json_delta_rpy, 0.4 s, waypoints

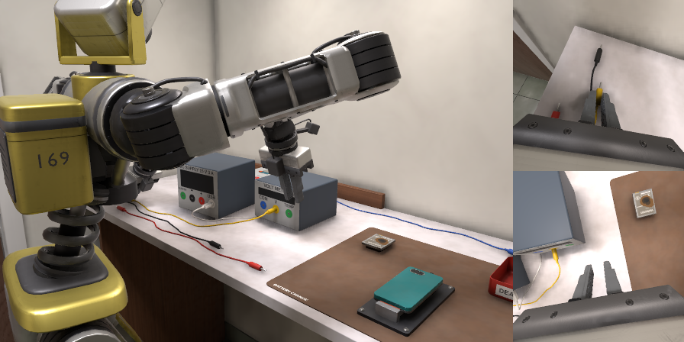R 424 -50 124, 31 6 -95, 18 -98 0, 20. L 219 472 18, -17 60 -78, 97 26 -1, 11. Base. Camera -177 -770 435, 55 79 -26, 82 -57 0

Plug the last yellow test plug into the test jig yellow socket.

{"right": {"position": {"x": 0.4, "y": 0.3, "z": 0.0}}, "left": {"position": {"x": 57.6, "y": -92.3, "z": 115.4}, "rotation": {"roll": -22.0, "pitch": 6.6, "yaw": 0.1}, "grip": 0.00}}
